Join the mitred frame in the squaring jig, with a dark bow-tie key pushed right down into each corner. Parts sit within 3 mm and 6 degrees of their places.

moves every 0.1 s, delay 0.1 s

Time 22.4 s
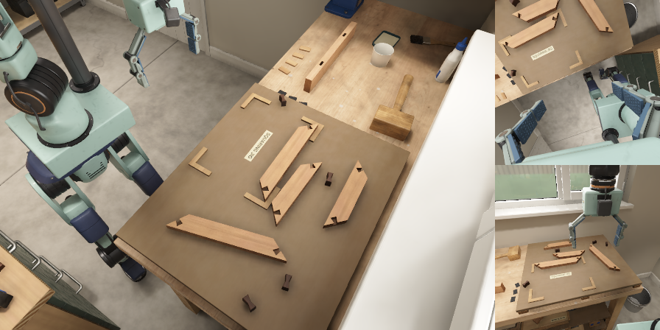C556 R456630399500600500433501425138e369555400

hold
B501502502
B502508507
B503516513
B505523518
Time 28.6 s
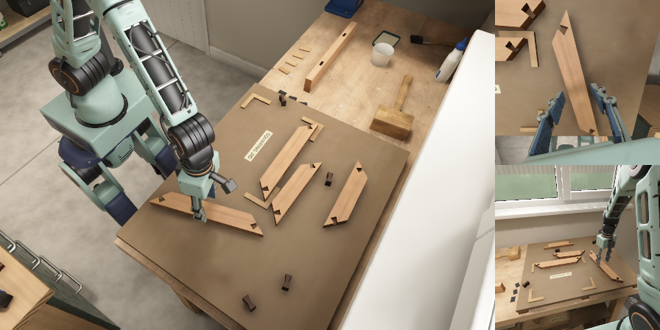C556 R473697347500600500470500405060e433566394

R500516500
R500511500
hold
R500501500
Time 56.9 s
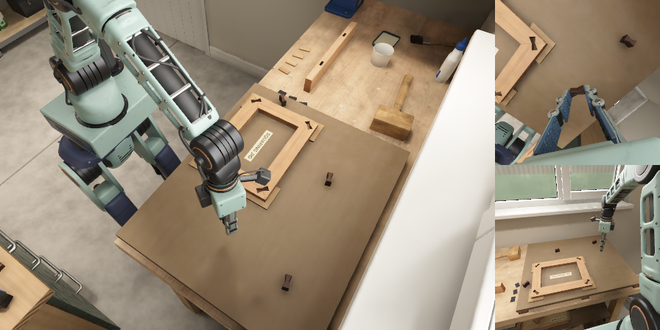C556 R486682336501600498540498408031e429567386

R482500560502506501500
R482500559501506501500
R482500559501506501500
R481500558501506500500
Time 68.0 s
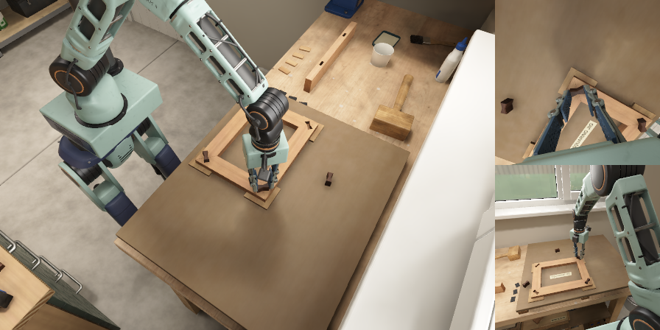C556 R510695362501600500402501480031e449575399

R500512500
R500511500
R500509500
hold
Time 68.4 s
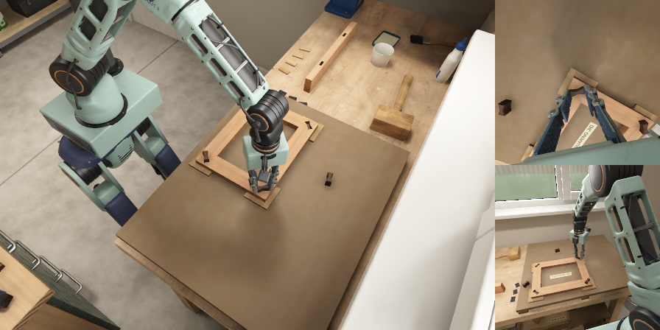C556 R510697362501600500402501480031e450576399

hold
R500505500500500501512
R500502500
R500500500
R500496500
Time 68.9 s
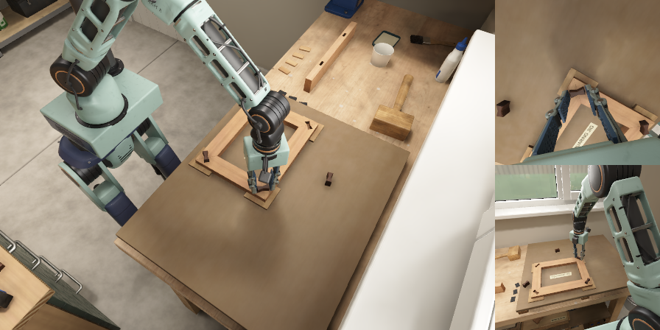C556 R510697362500600500402500480043e450576399

R500495500
R500493500500499500504
R501488500500498500500
R504483501500495500500
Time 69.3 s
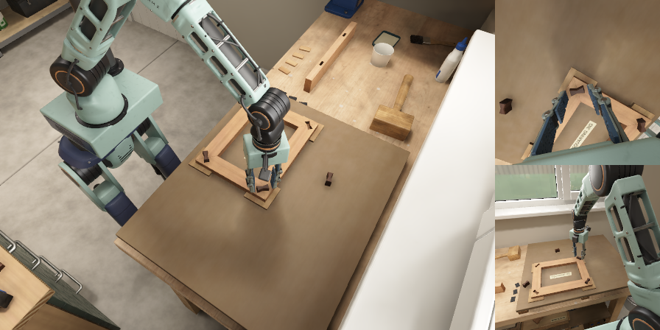C556 R510694362500600500402500479047e449575400

R516480503500487500500
R530480506500479500500
R542487508500474500500
R550495510500471500500
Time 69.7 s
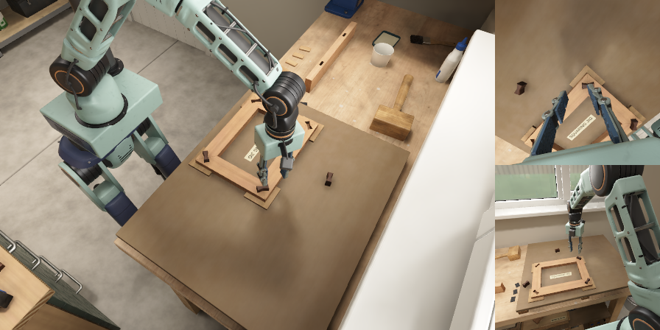C556 R522686365500600500412500452047e452577399

R554499510500470500500
R554501510500470500500
R550503509500472500500
R545505508501474499500
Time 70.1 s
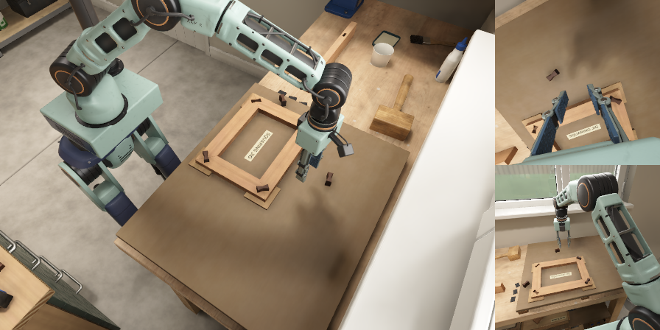C556 R545686369499600500442499419047e466593396

R536509507501479499500
R527513505500483499500
R516514503500488498500
R508511501500492498500
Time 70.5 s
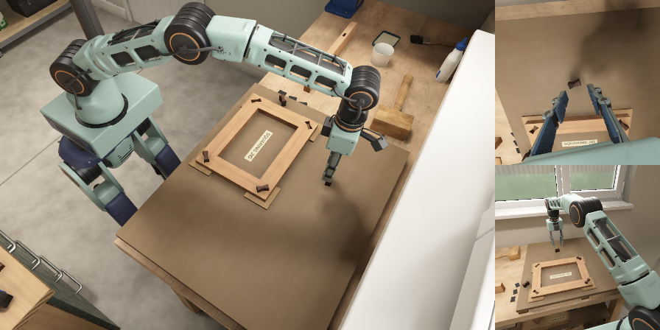C556 R557691372499600500465500406047e474608394

R503505499500496499500
R501502500
hold
hold
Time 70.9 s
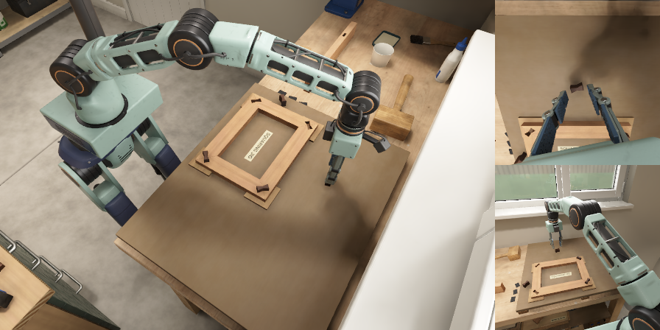C556 R558692371500600500469500405047e474609394

R500507501
R500515502
R500517502
R500513501
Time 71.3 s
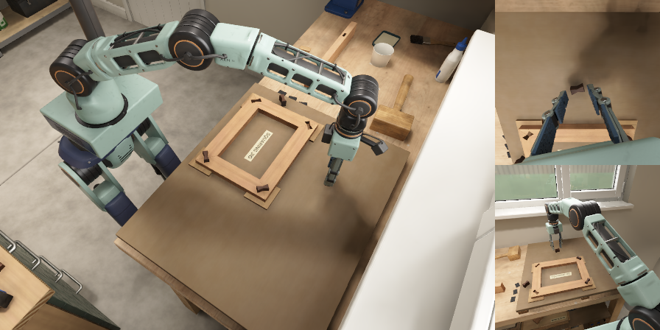C556 R558697372500600500469500405047e475610394

R500507500
hold
hold
R500499500500499500472
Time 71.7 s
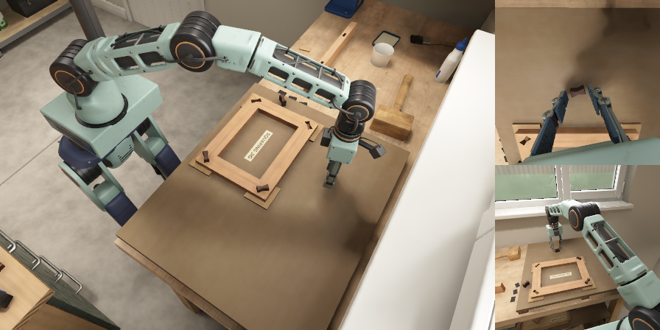C556 R558699372500600500469500405047e475610394

hold
hold
hold
hold
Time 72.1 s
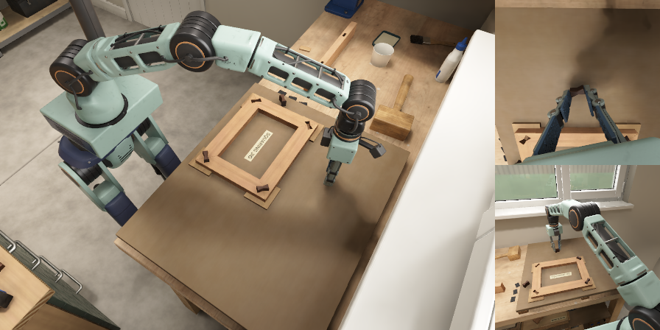C556 R558699372500600500470500405031e475610394

hold
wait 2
R500490500
R500479501
R499466506500497500500
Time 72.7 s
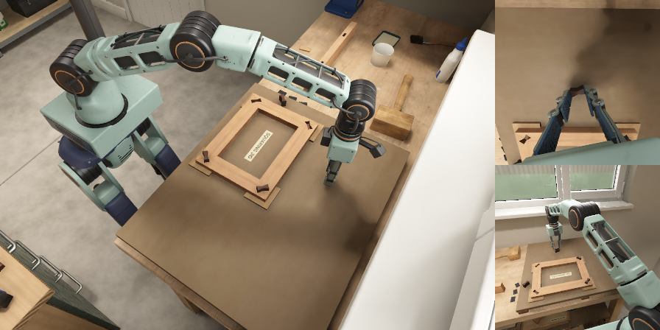C556 R558696372500600500470500405031e474609394

R496461516500493500500
R493469534500489500500
R489483551500486500500
R488494559499484501500
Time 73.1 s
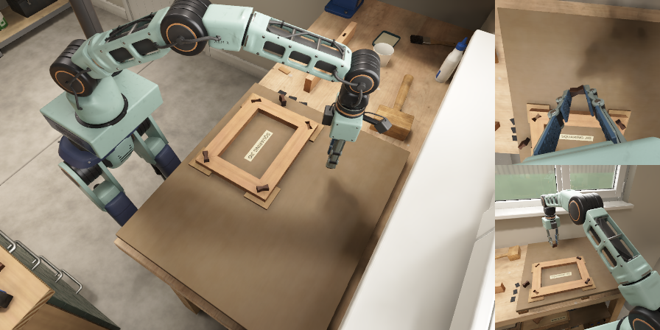C556 R555682383501600500482500402031e469597401

R488499559500484501500
R488503558500485501500
R489507553500486500500
R491513542501488500500
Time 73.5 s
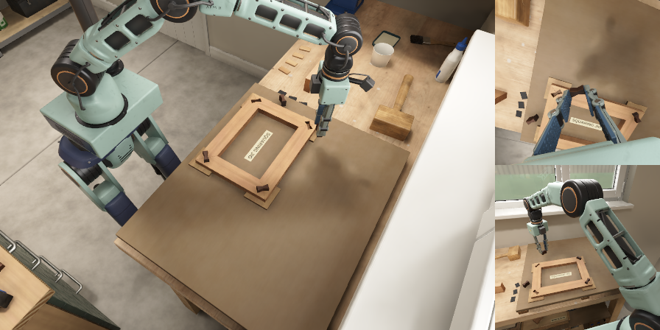C556 R550682408500600499505499400031e465589411

R494518530501490500500e501499513
R497519515501493500500
R499515506500495500500
R499509501
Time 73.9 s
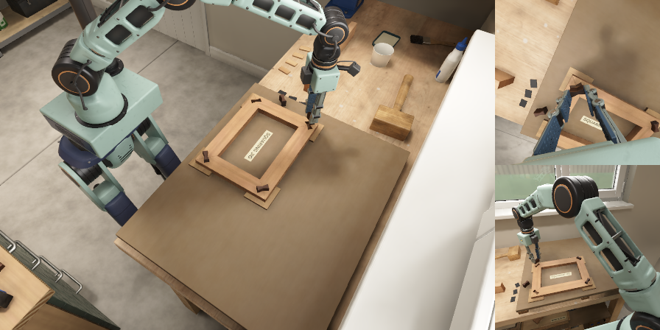C556 R547690419500600500519500402031e466589415

hold
hold
hold
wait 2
R500501500
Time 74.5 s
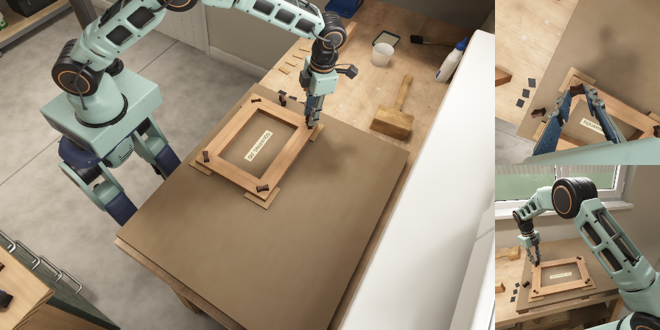C556 R547691419500600500520499402031e466590415

R500503501
R500505501
R500506501
R500505500
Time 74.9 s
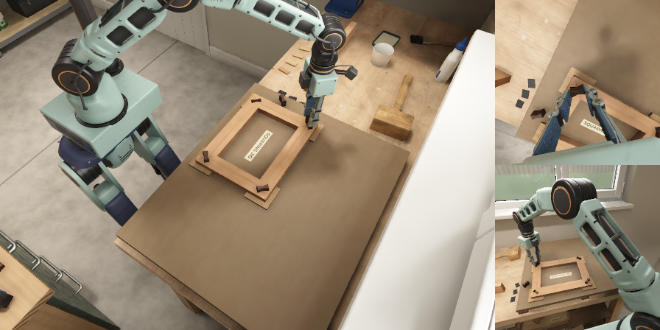C556 R547693420500600500520499402031e466590415

R500505500
R500505500
R500506500
R500508500
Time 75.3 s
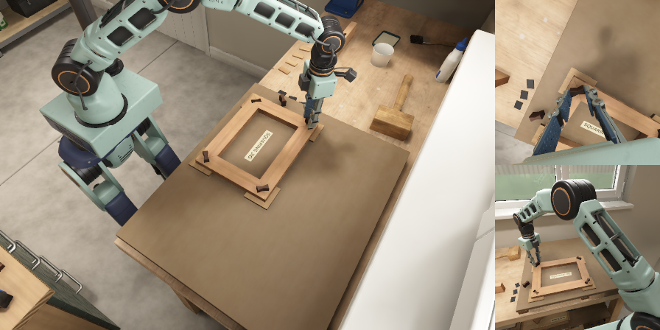C556 R547694420501600500520499402031e467591415

R500509500
R500510500
R500511500
R500512500
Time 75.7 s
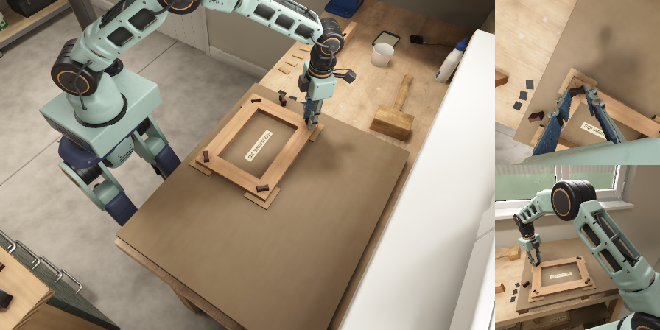C556 R547695420501600500520499402031e467591415

R500514500
R500514500
hold
hold
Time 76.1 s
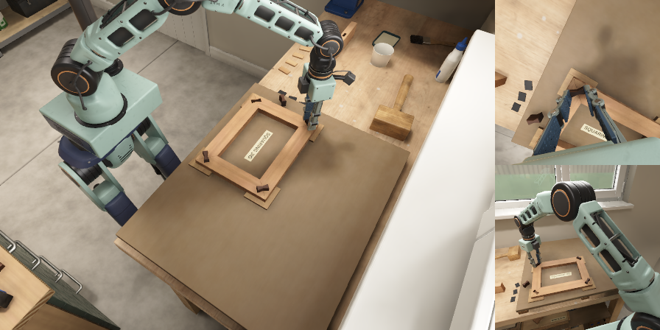C556 R547697420501600499520499402031e468592415

R500505500500500501512
R500502500
R500500500
R499495500
R500494500
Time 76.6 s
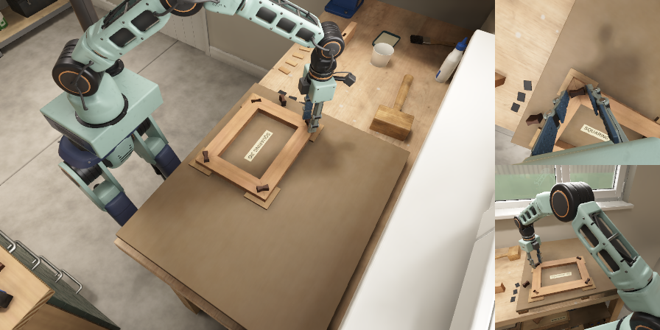C556 R547697420500600499520499402043e467592415

R500493500500499500488
R500489501500496500500
R498485503500491500500
R494483510500480500500
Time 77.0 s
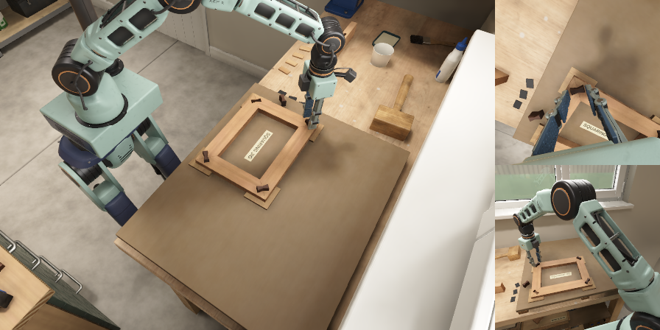C556 R547693420500600499524499403031e466590414

R488484519501468500500
R483489526500462501500
R481494530500459501500
R481498532500458500500
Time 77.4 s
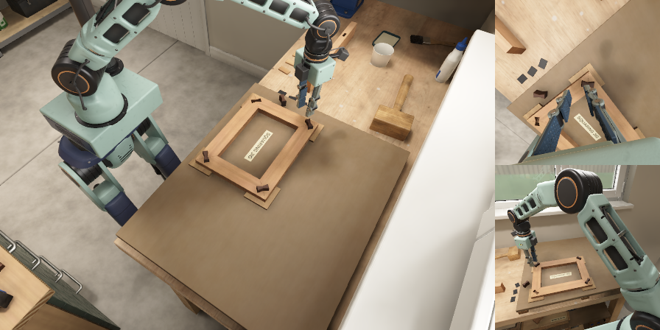C556 R541687429500600500567500426031e461584415

R481500530500459500500
R482502530500460501500
R483506529501461501500
R486509522501467500500
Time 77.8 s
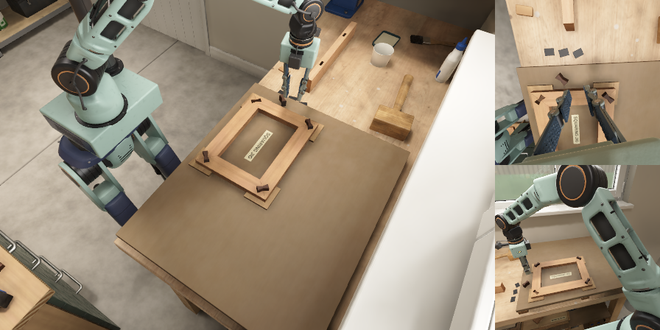C556 R533688442500600499598500478031e458581416

R489511516500474500500
R494510509500482500500
R498509505501488501500
R499505500500494501500
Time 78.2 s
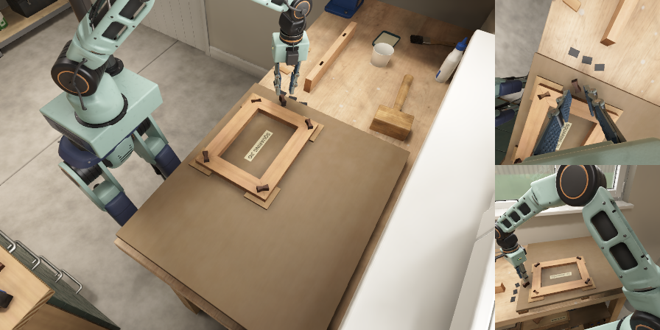C556 R529692448500600499599500515031e459582415

R500502500500498500500
hold
hold
R500508499
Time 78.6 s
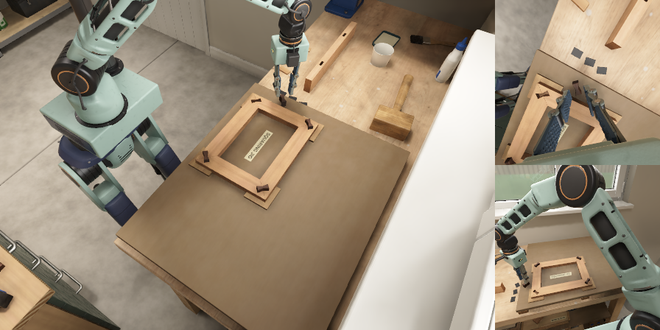C556 R529693449500600500598500518031e459582415

R499515499500501500500
R499516500
R499512500
R500507500
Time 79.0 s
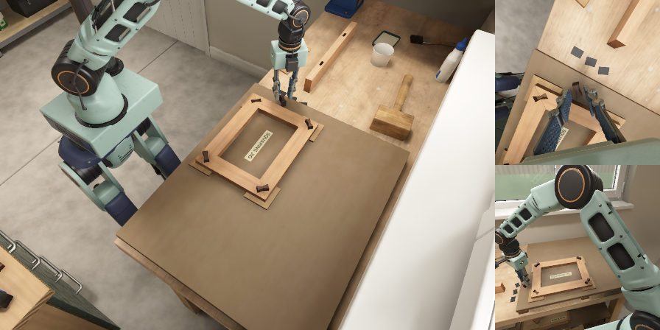C556 R529698448500600500598500517031e461584415

hold
hold
R500500500500500500469
hold
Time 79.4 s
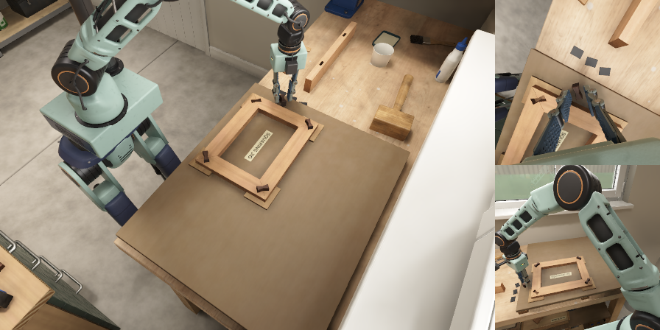C556 R529700448500600500598500517031e462584415

hold
hold
hold
hold
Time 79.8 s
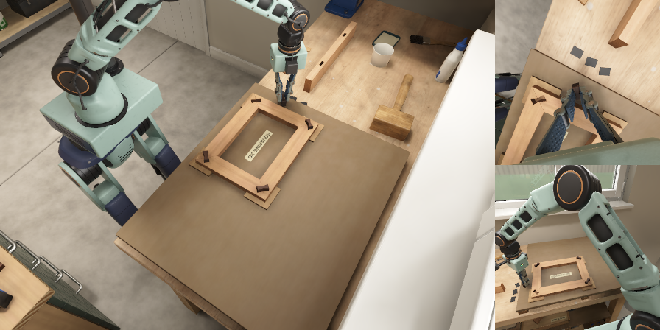C556 R529700448500600500598500517013e462585415

hold
hold
R500491500
R499480500500501500500
R498472499500507500500
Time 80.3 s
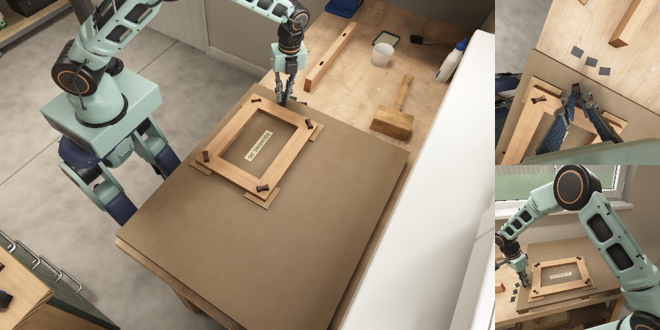C556 R529697448500600500599500517013e460583415

R496470499500515500500
R489477499500526500500
R481486498500535500500
R477493498500539500500
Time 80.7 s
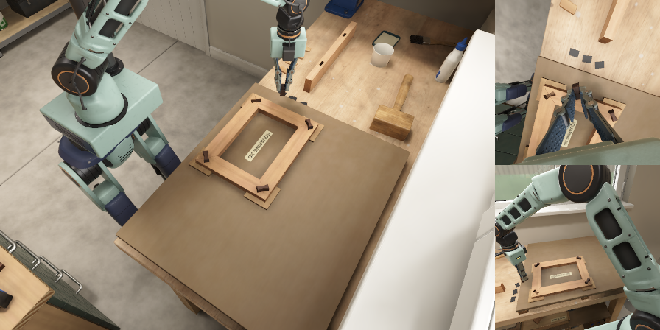C556 R525686448501600500599499488013e452576417

R475497498500540501500
R475501498500540501500
R476503497500540501500
R478505497500538500500
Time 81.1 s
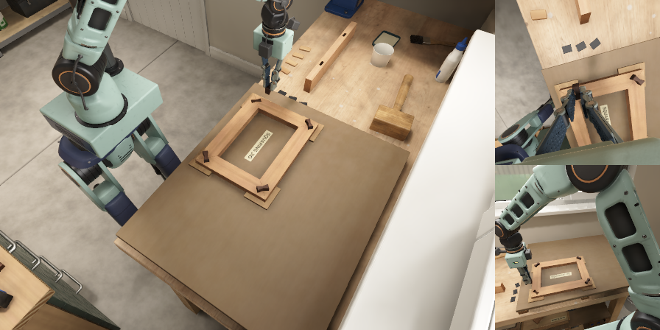C556 R515685447500600500575500433013e444569420

R481508498500536500500
R486511499500530501500
R491512499500524501500
R497510499499516500500
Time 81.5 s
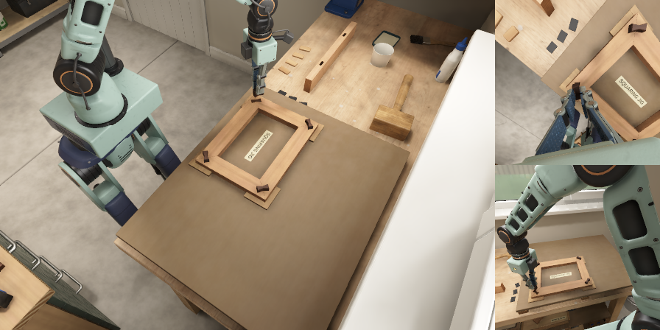C556 R507689446500600500533500406013e441568423

R499507500500511500500
R500504500500506500500
R500501500
hold
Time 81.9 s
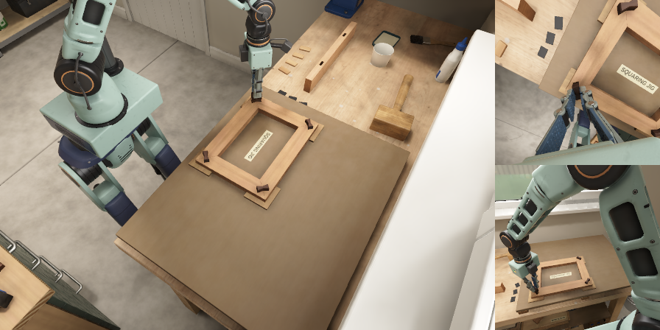C556 R507692446500600500519500402013e441568424

hold
R500500500
R500502500
R499504500
R499505500
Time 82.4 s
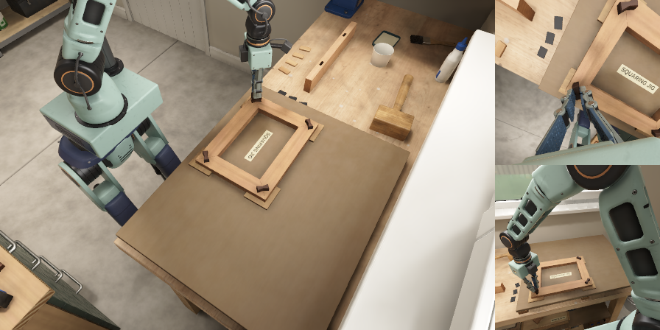C556 R507693446500600500520500402013e442568424

R500505500
R500505500
R500505501
R500505501
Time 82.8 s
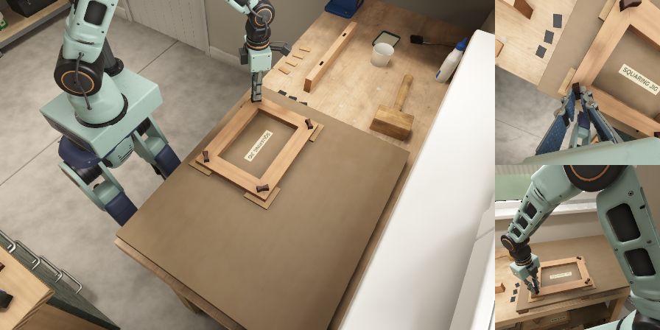C556 R506695446500600500520500402013e443569424

R500505500
R500506500
R499507500
R499508500
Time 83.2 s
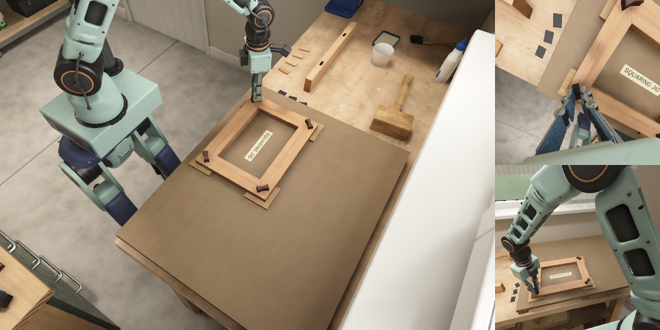C556 R506696446500600500520500402013e443570424

R500510500
R500510500
R500510500
R499509500
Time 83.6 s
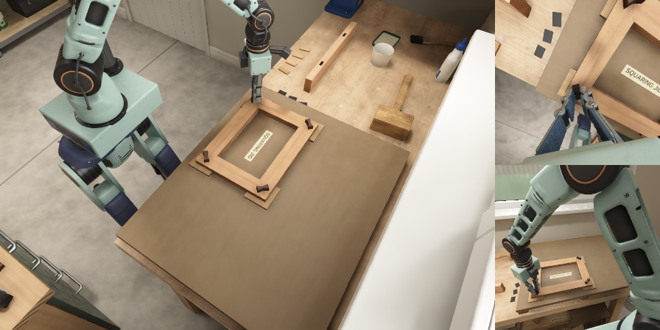C556 R507697446500600500520500402013e445570424

hold
hold
R499504500500500500512
R499501500
R500499500
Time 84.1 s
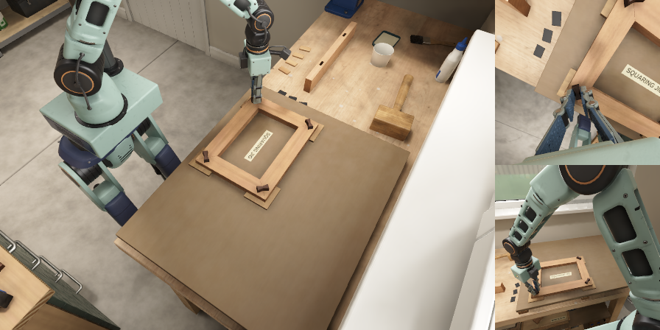C556 R506698446500600500520500402024e444570424

R500496500
R501496500
R501494500
R500492500
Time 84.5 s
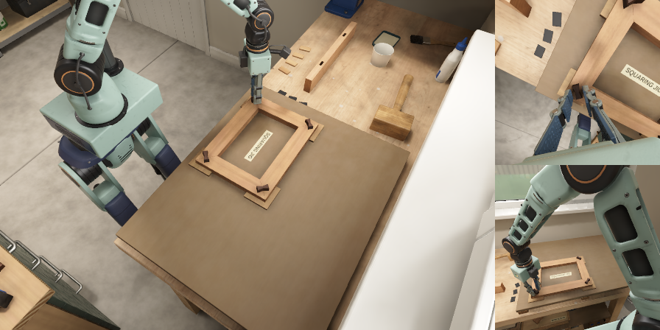C556 R507696446500600500520500402025e443570424

R499492500
R500493500
R500495500500500500475
R500497500
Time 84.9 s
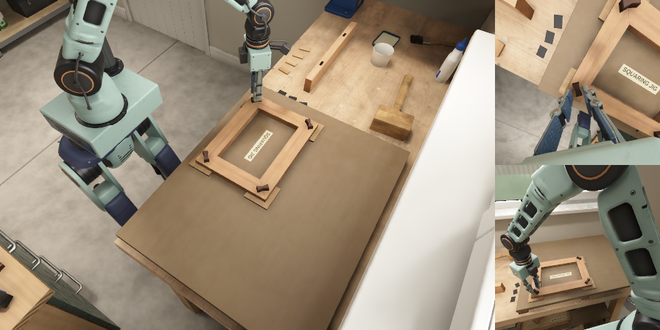C556 R506693446500600500520500402025e442568424

hold
hold
hold
hold
